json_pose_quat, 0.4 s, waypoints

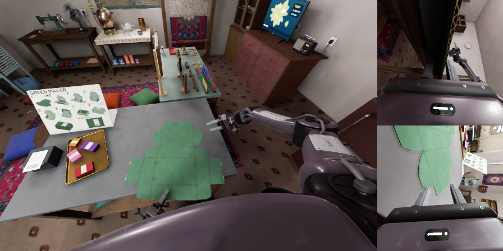R 561 -275 886, 26 84 -48, 21 44 87, 50. L 282 58 780, 71 -70 0, 0 0 100, 28. Base. Head -15 52. Camera 119 -8 1522, 60 -17 -78, -26 -97 1
{"right": {"position": [0.561, -0.275, 0.886], "rotation": [0.059, 0.157, 0.846, 0.506], "gripper": 0.050}, "left": {"position": [0.282, 0.058, 0.780], "rotation": [0.653, 0.651, 0.274, 0.273], "gripper": 0.028}, "base": [0.000, 0.000, 0.000], "head": [-0.263, 0.901]}

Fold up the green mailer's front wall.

{"left": {"position": [0.285, 0.059, 0.780], "rotation": [0.654, 0.651, 0.272, 0.273], "gripper": 0.000}}
